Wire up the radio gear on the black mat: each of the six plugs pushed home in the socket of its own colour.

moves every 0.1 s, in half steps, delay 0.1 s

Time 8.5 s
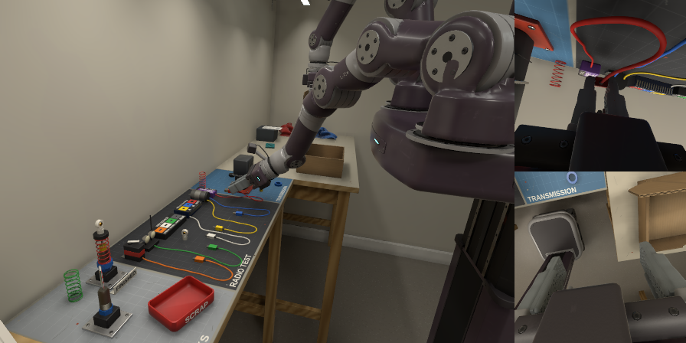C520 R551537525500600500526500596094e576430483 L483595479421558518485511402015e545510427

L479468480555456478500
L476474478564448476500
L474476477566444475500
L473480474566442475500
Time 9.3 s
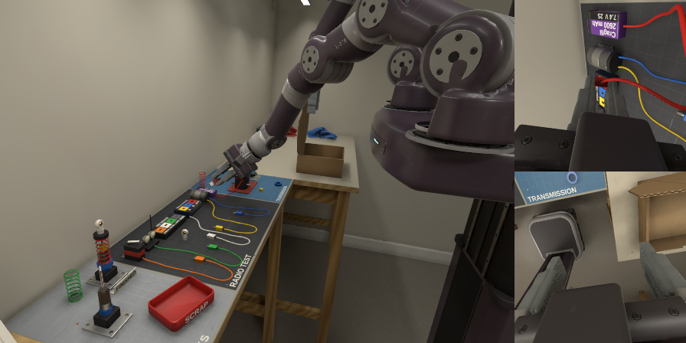C520 R551537525500600500526500596094e576430483 L470586470431570517567571478015e535496417

L468498476562436475500e475496484
L470502476559434475500
L470506479557434474500
L474508481556432476500
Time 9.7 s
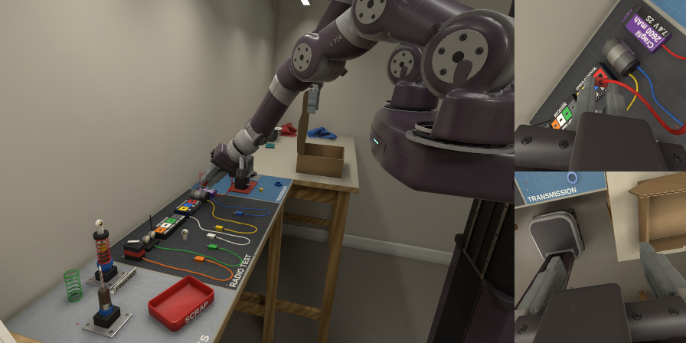C520 R551537525500600500526500596094e576430483 L464587466436575517574556537015e531496414

L478510486555430475500
L482512490552432476500
L486514492546440479500
L489512494536450483500
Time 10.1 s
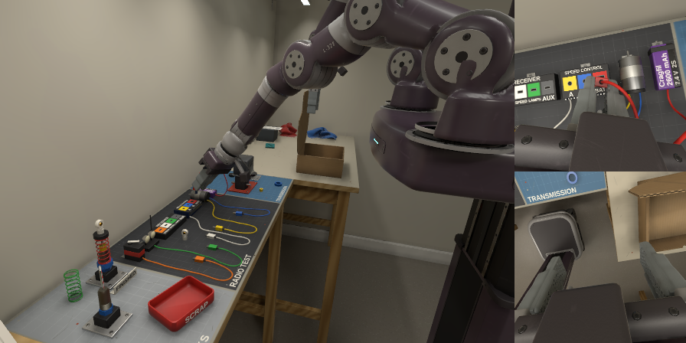C520 R551537525500600500526500596094e576430483 L459590463442580516547518586015e527499412

L491510495525466488500
L495508497515480494500
L498504499508490498500
L498500499
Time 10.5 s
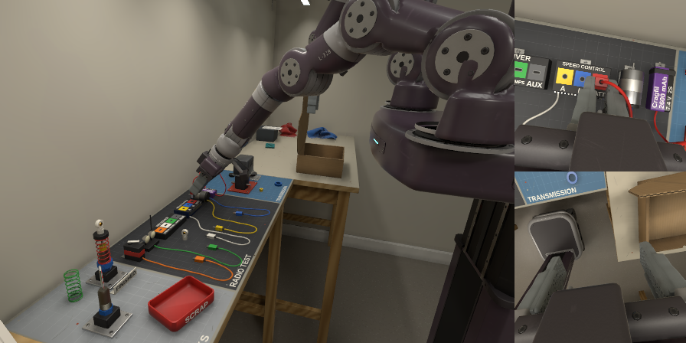C520 R551537525500600500526500596094e576430483 L457593463445582516526499597015e525503411

hold
hold
hold
L501508498498500499500
L501516498
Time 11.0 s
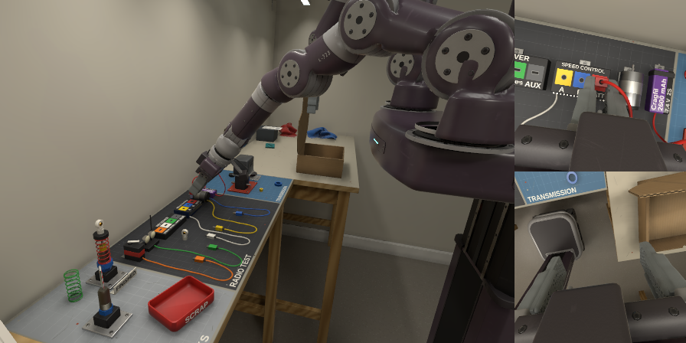C520 R551537525500600500526500596094e576430483 L457593463445582516526499597015e525503411

L501512498
L501506498
L501504498
L501504498
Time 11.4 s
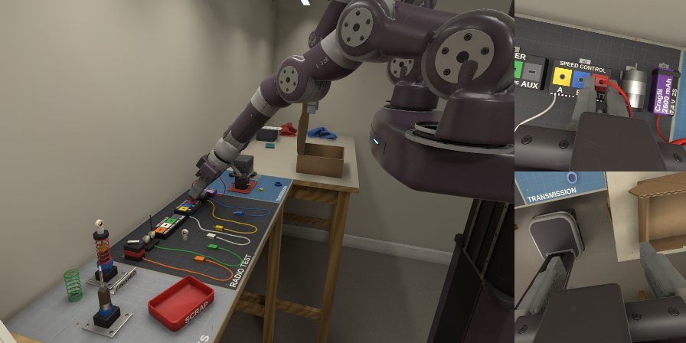C520 R551537525500600500526500596094e576430483 L456596463445582515526499597015e524507412

L501504498
L502506496
L502514496
L504522497
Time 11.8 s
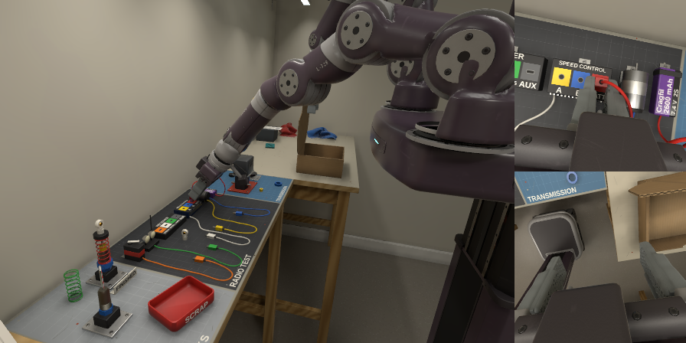C520 R551537525500600500526500596094e576430483 L456597464444582515526499597015e524509412

L505528496
L506530494
L506536494
L507540492
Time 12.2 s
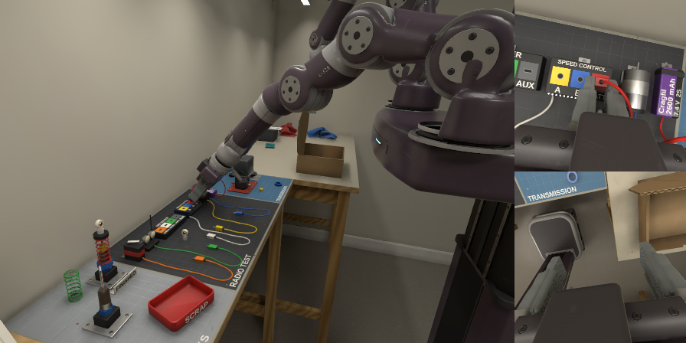C520 R552537524499600500526500596094e576430483 L456598464443580516525499597015e525511411

L507540492
L508532490
L507524492
L506514494495500493506
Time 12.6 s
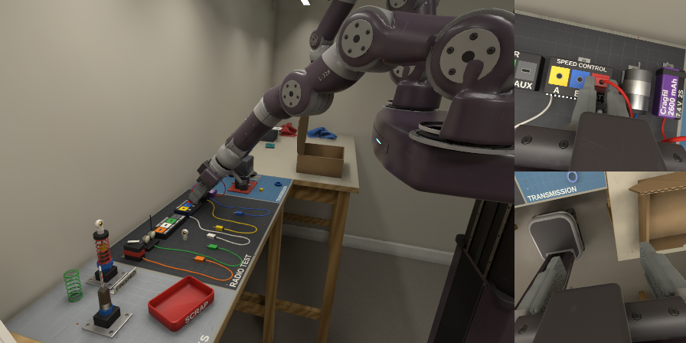C520 R552537524499600500526500596094e576430483 L456599464442580516526499597015e525513411

L503504495497500494500
L503498495
L504496497
hold
